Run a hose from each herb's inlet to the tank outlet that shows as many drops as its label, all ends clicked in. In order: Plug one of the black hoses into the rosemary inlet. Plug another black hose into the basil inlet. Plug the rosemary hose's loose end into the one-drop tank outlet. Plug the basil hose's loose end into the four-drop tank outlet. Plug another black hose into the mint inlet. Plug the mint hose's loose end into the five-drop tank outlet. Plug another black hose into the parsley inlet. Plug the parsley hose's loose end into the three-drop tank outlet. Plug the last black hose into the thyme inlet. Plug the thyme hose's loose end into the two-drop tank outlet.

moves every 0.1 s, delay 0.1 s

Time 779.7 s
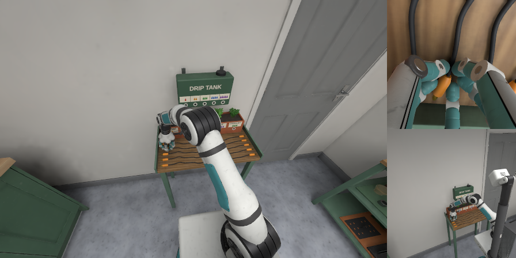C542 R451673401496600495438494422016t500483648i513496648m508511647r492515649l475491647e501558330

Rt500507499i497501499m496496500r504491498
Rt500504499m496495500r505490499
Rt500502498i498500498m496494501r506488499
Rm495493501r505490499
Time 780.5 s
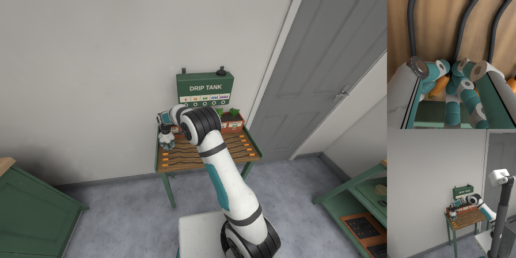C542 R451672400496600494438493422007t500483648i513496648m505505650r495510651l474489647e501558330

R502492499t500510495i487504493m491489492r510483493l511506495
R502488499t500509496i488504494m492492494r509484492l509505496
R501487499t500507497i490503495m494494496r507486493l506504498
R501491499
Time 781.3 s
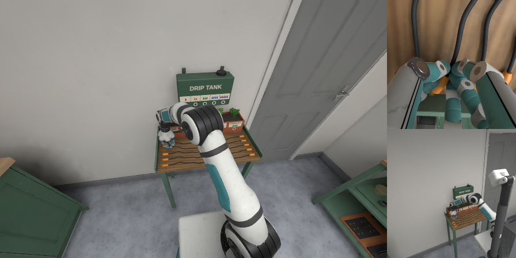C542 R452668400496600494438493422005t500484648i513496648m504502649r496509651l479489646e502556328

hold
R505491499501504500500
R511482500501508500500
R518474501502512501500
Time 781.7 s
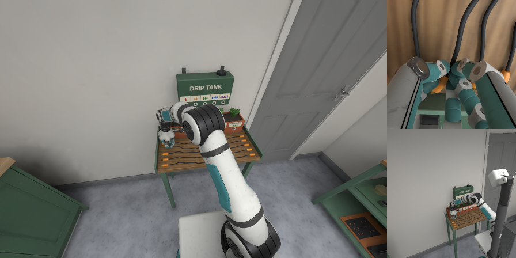C542 R454664400496600495434494425004t500483648i513496648m504502649r496509651l479489646e504553326

R524469501502515501500
R529468501502516501500t500509496i489504494r507486493
R531471502503517501500t500510495i488504493m492493495r508485492l505505497
R534476503503517501500i487505493m492493494r509484492l506506497
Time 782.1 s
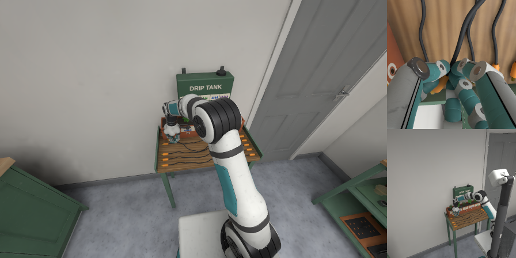C542 R465651401493600501418495444004t500483648i513495648m504501649r496509651l479489646e512544319

R536479503502517501500t500511495m491492494
R538483503502517501500
R540487503502516501500i486504493
R541492503502516501500r509483491l506506497
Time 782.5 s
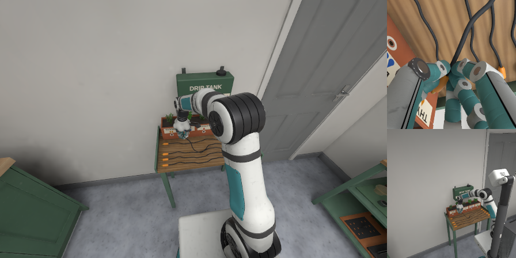C542 R482644403492600506406495467004t500484648i513496648m504502649r496509652l480489646e521538313

R541496503503517501500
R541499504503517501500t500510495i487504493m492493495r508485492l505506497
R541502505503516501500t500509496i489504494m493494496r507486493l503505498
R540508506502516501500
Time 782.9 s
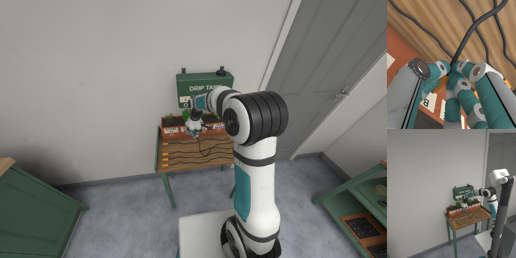C542 R500644405493599512401494492004t500484649i513496649m504501649r496509651l480489646e527535310

R538512507502517501500
R533519508503517501500
R528525509503516501500
R519528510502515500500
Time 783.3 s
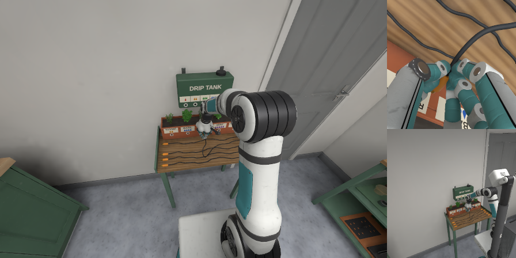C542 R514652409494598518402491517004t500484649i513496649m504502649r496509652l480489646e531536313

R511529509502513500500
R505523506502511501500
R502516504502508501500t500509495i488504493r508485492l504505497
R501508502i488503494r507486493l504505498
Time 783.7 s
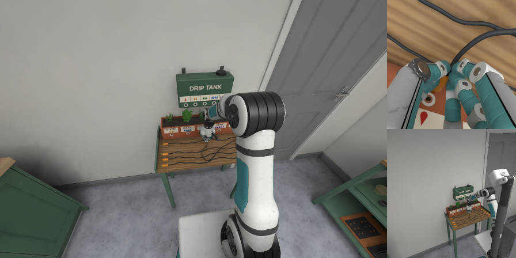C542 R517663413497598521406490533004t500484649i513496649m504502649r496509652l480489646e531540319

hold
hold
hold
hold
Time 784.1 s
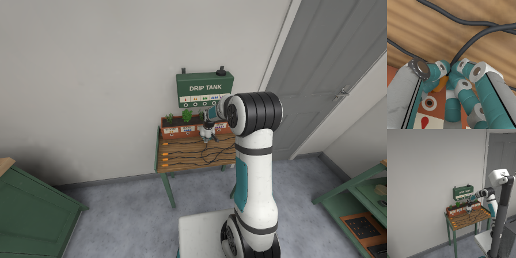C542 R517664413497598521406490534004t500484648i513496649m504502649r496509651l480489646e530540320

R499498507503497499500
R498496514505494499500
R498497512
R499498509502499500500
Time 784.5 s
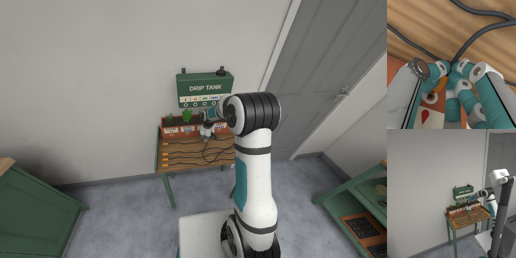C542 R516663418497597525405489528004t500484648i513496649m504502649r496509651l480489646e530541321

R500499506
R500499504
R501498503504500501500
R501498502507500501500
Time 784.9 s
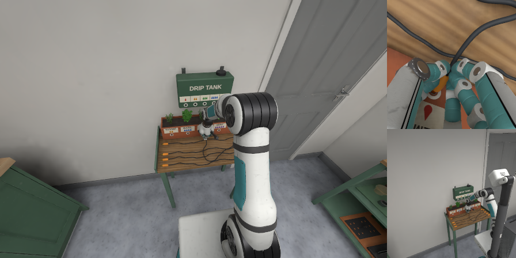C542 R516663420496596528405488528004t500484648i513496649m504502649r496509651l480489646e530542321

R501498501505500501500r508486493
Rt500510495i487504493m492493495r508485492l505506497
R501498501501500500500t500511495i486505492m491492494r509484491
Rr509483491l506506497
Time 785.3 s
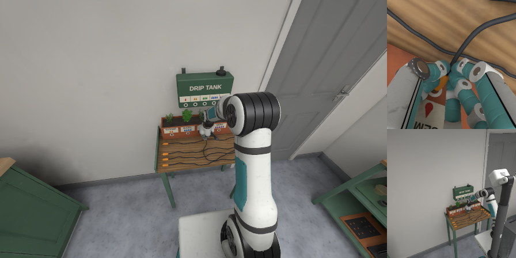C542 R516663420496595532405487527004t500484649i513496649m504501649r496509651l480489646e530541321

R500498501
Rt500511494
R501499501503500501500t500513493i483505490m490490492r511481489l508507495
R501499502510500502500i483506490m489489492
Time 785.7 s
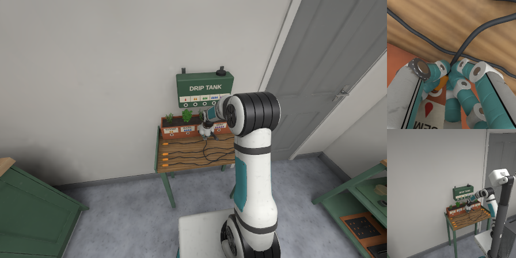C542 R516663420495594533405486527004t500484648i513496649m504501649r497509651l481489646e530541320

R500498504515500502500r511480489
R500498506516500502500i484505491r510481490l507507496
R499499508514499502500t500510495i487504493m492493495r508485492l502505498
R498497512
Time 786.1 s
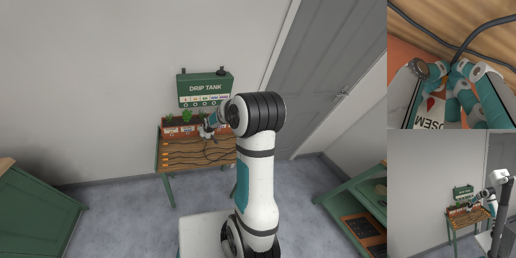C542 R516663422493586551405478523004t500484648i513495649m504501649r497508651l483490644e530539318

R498496515504500501500l501505499
R498496517
R498495518
R498496518
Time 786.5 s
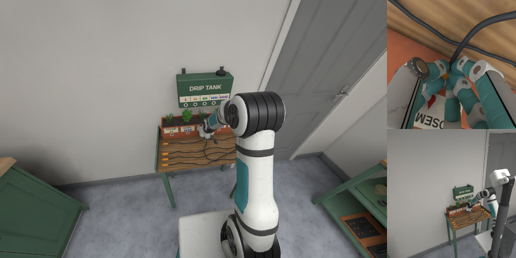C542 R515662425493585552405478523005t500481649i515493650m506499649r497507651l484495643e530539319

R498497515
R498498514
hold
hold
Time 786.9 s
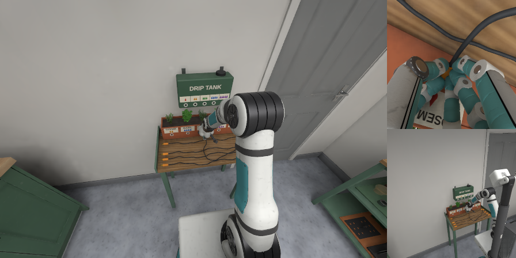C542 R515662425493585552405478524005t500481649i516493650m507499649r497505650l484495643e530540320

R500499503t500513494i485507492m492495495r507490494
R502500495t500508495i491505494m496501498r502496497l498499501
R502502494502503502500t500501497i500501496m504511499r495507498l496499503
R502502495500507505500t500496498i505498497m509518500r490514498l495498504
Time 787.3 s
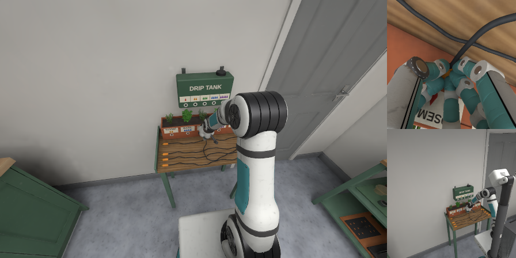C542 R515662423493584554407475526007t500482647i516495648m506504648r494508650l482494645e531538316

R502502496500510507500t500495499i506497498m507515498
R503501497500512508500t500495500i506497499r495508497l498499501
R503501497500513509500t500498500i505498500
R503501497500513509500i502500500
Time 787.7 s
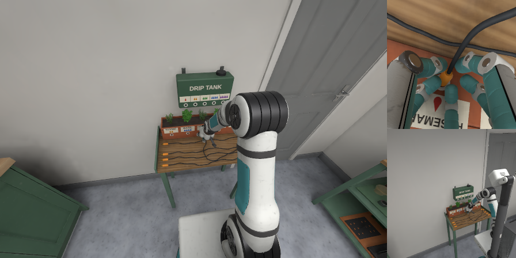C542 R516663422492583555415465540027t500477647i521493646m512517647r488517647l479493647e531538316

R502502497500512508500i500500501m501501500
R502502498500512508500
R503502498500511507500t500501500r499499500
R503502498500509506500
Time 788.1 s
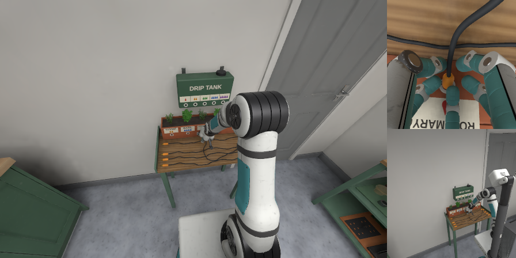C542 R517664421492582557429455554029t500477647i522493647m513517647r489521647l479493646e531538316

Rr498496500
R502502499499501501500
Rr497495500
Rt500502500i498501500m499499500l501500500
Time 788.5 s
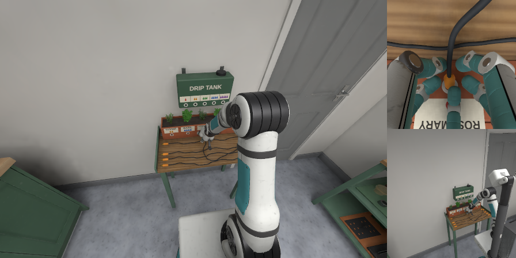C542 R517664421492581557433453557029t500478647i521493647m513518647r489521647l479493646e531538316

R502502498t500505500i495502500m497496500r500493500l504501500
Rt500506500i494502500
Rt500506499i494502499m497496500r501492499l504502500
Rt500507499i494502500m497496500r502491499l505502500
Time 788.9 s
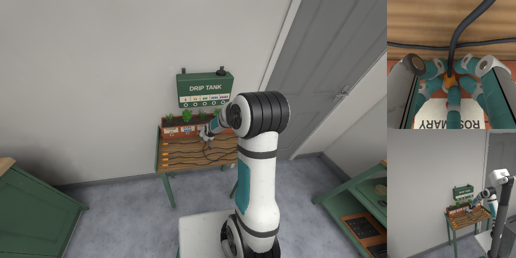C542 R517664421492581558433453557024t500481648i516495647m510514647r489522648l483494647e531538316

Rt500502499i494502500m497496500r502490498l505502500
Ri495502500m497496500r502490498l505501500
Ri493502499m496495500r503489498l505502500
Ri493502499m496495500r503489498l505502500
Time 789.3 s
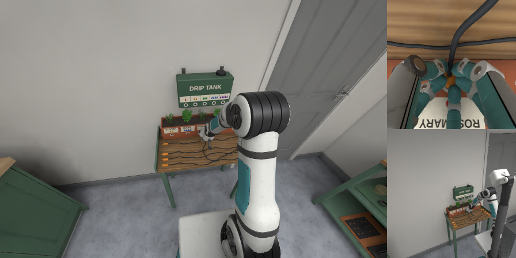C542 R517663421492581558433453557020t500481648i512496648m507510647r490521649l488496647e531538316

Ri492503501m496495500r503489498l505502500
Ri492503501m496493501r504488497l501500499
Ri497501497m496493500r504487497
Rm496492498r504486496
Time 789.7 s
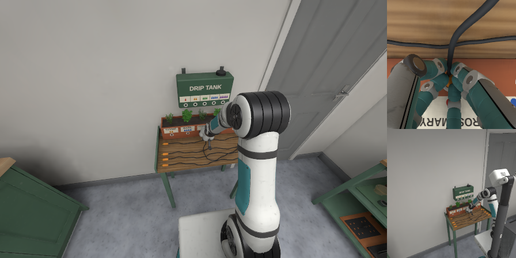C542 R517663421492581558433453557017t500480648i510496652m504507650r492519650l489496647e531538316

R502505499498500500500m499496498r505486496
Rr505485498
hold
Rr505484497
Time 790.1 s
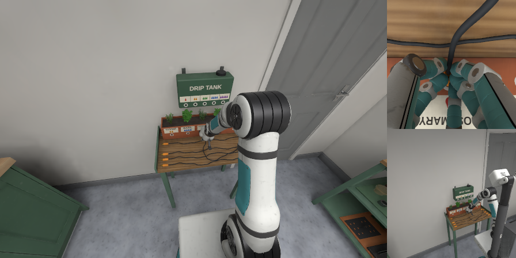C542 R516663421492581558433452557013t500479648i511496648m503505649r496517652l489496646e531538316

Rr504483495
Rt500506498i493503497m497496498r503483494l503501499
Rt500510495i488505493m494492495r505479490l507502496
hold
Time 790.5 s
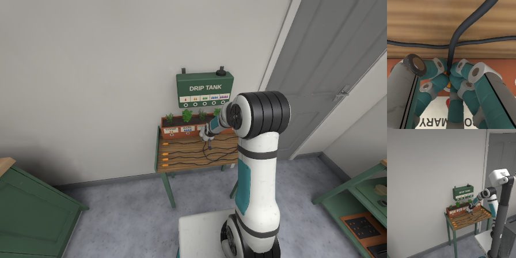C542 R517663421492581558433453557011t500480648i511496648m503504649r498516653l489496646e531538316

Rm494492495r506479491l508502496
R502505500
R502505501t500508496
hold
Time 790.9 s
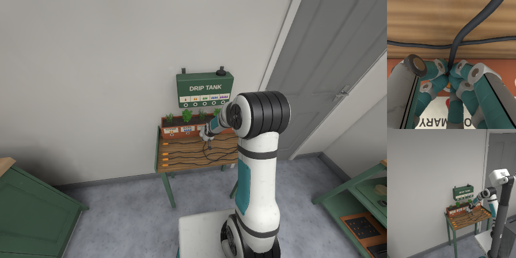C542 R517663421492581558433453557010t500481648i510496648m502503649r498516653l489496646e531538316

R502505503
R502504505
R501504508
R501504512
R500503514
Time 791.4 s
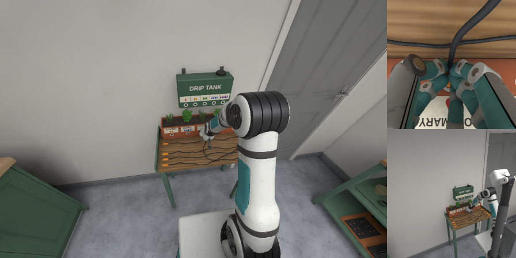C542 R516663422492582557433453557009t500481648i511494648m504502649r499514652l490495646e531538318

R500502515l506505497
R500501516
R499501518
R499502518
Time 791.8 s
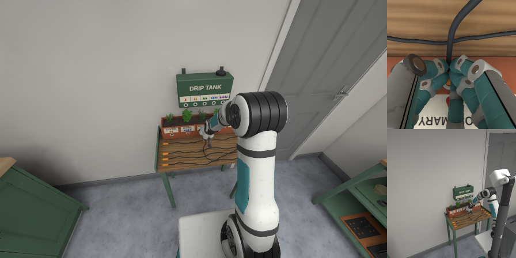C542 R516662425492583556433454558009t500481648i515490650m508498648r503510650l492491645e531539319

R500503515r501486494
hold
R500503513
hold
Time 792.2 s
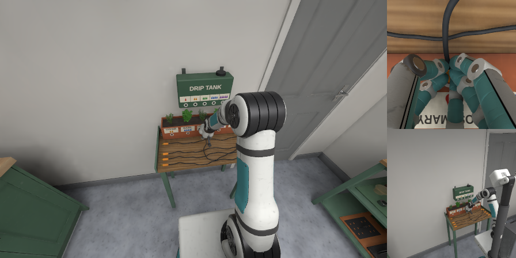C542 R516662426492583555433455559009t500481647i515488650m508496647r503508649l491493646e531539320

hold
R501502503t500508497i485509492m494498498r502491496l504505497
R502500495503500500500t500503498i493506495m500506500r496499498l498503499
R502502493505500500500t500498499i502503496m507515499r488510499l491499500
R502504494508500501500t500496499i506502496m509518498r486512499l489497501
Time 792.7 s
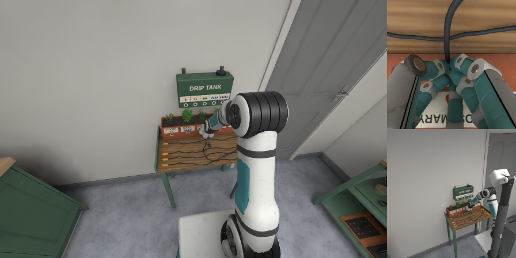C542 R516662423492581557433453558007t500482647i515490650m507499648r500510650l490497645e531538316

R503506493510500501500t500495501i506502497m508516500r488509497
R503507492511499501500t500494501i505502499m503512501r491504497
R502506494511499502500t500495501i503501500r496500498
R502504496509500502500t500499500r498499500
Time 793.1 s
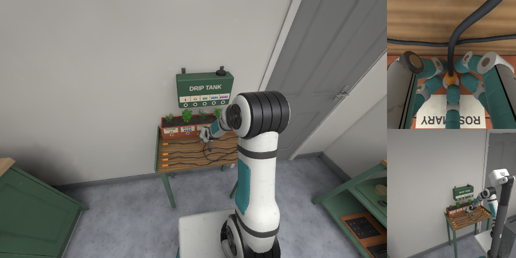C542 R517664421490570570434442548029t500477646i521493646m514517647r487518646l480493646e531538317

R501502497505500501500
R501500498502500500500
Rt500501500
Rt500502500i499500500m498498500r501498500l501500500
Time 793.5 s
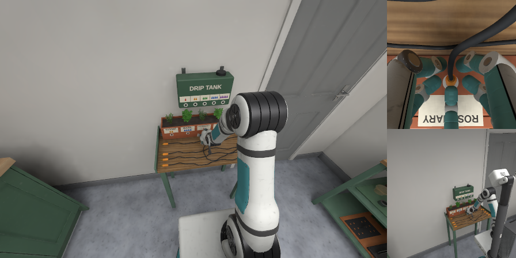C542 R517665420490567574434440546029t500477647i521493646m513518647r486518647l480493646e531539317

Rt500505500i496501500m497496500r504496500l504501500
Rt500505500r501500499
Rt500505500i496501500m497495499r500500499l504502500
Rt500505500i496501500m496495499l505502500
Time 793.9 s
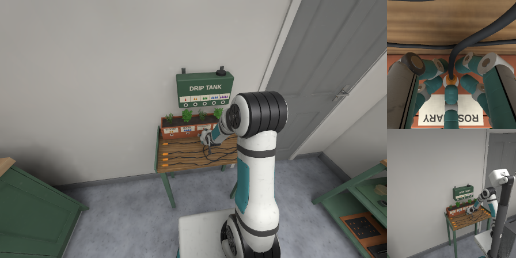C542 R517665420490567574434440545023t500482647i518494646m511515647r487517647l482494647e531539317

Rt500505500i496501500m497496500
Rt500505500i496501500m497496500l505501500
Rt500505500i496502500m497496500l505502500
Rt500506500i496502500m497496500l505502500
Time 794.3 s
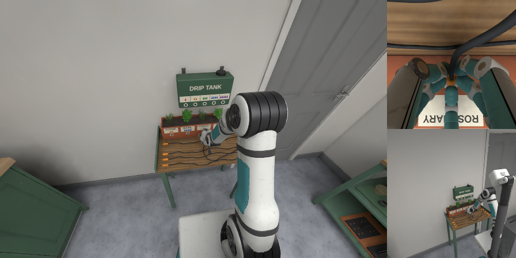C542 R517665420490567574434440546016t500487647i514495646m508510647r487518646l487496647e531539317

Rt500506499i496502500m497496500l505502500
Ri495502500m500500499l507502500
Rt500502498i494501499l508502501
Ri493502499l504500499
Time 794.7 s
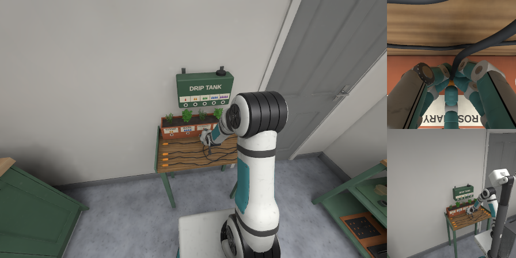C542 R517665420490567574434440546014t500489648i513497648m506510648r487518646l490498649e531539317

Ri491502501l501500497
Rt500507497i492502495m496494497r503496498l509503494
Rt500509496i489503492m494492495r505494497l513504493
hold
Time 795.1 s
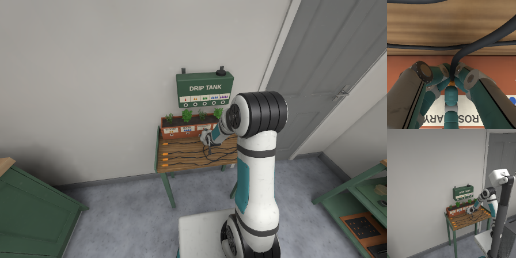C542 R517665420490567574434440546012t500490647i510498649m507508646r487517646l491498649e531539317

hold
R500500500
hold
R500500501
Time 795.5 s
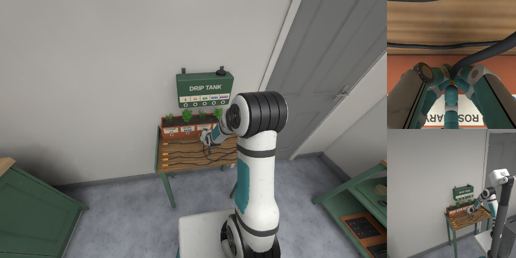C542 R517665421490567574434440545012t500490647i510497648m507508646r488517646l492497649e531539318

hold
hold
R500499503
R500499504
Rm494494496
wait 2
R500498505
R500497507
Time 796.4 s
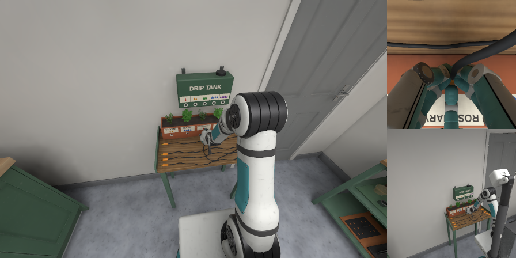C542 R517665421490567574434440546011t500490648i510497648m508508646r488516645l492497649e531539318

R500496510
R500495513t500509495i489504493m493494495r504495497l513505493
R499496516t500510495i487505492m491493495r504495497l514506492
R498497518t500508496i490504494m493495496r502497499l512505494
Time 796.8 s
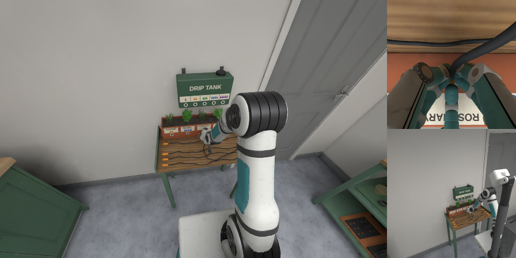C542 R517664423490568573434440546009t500489648i510495648m509506646r490513644l492496649e531539319

R498497517
R498497518t500510495i489506493m491496496r501498499l513506493
Rt500511494i488507492m490496495r502498498l515508491
Rt500513493i487508492m489495495r502497498l516508490
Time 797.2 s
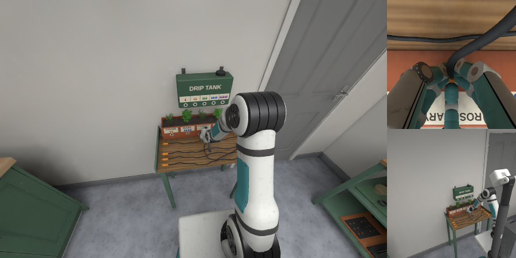C542 R517663425490568572434441547009t500488648i510493648m511504645r491512643l492494650e531539320

Ri485508491m488494494r503496498l517509489
Rt500514492i484509490m487493493r503495497l519509488
Rt500515491i483509489m486492492r504494496l520510487
R498498513t500516491i482509488r505493496l521510486
R500499505i481510487m485491490r505492495l522511485
R501499499t500517490i480510486m484490489r506491494l523511484
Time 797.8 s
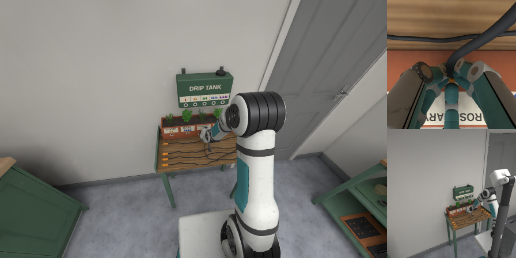C542 R517663424490568573434441546009t500488648i510493647m511504645r492512643l492495650e531539319

R501499498t500518489i479510485m484488488r507490493l525510483
R501499498t500516490i480509486m486487488r506490493l524509484
R501499498t500506494i491506492m493496494r502496497l512505490
Rt500491498i507500498m502509499r496505501l493499496
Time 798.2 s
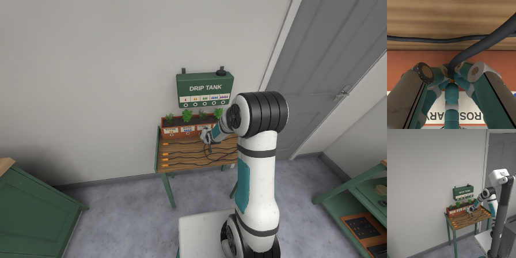C542 R517663422490567574434440545008t500490647i510494647m510505645r492512643l491496650e531539317

R501499498t500483499i516497500m508516501r492510504l483495497
Rt500482500i518497500m507516502r491511505l481494498
Rt500489501i515497500r494508503l484495500
Ri506498500r498503501l493498500
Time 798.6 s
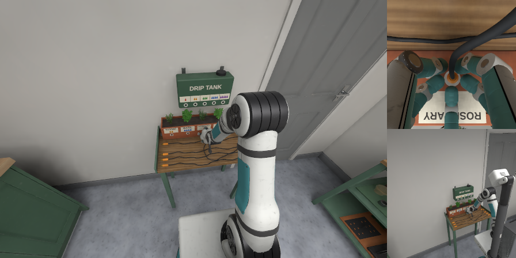C542 R517663422490567574434440545036t500473646i524492646m515519646r484521646l477492646e531539317

Rl498500501
R501498499498500500500i499500501
R501495496493500499500
R501492493489500499500
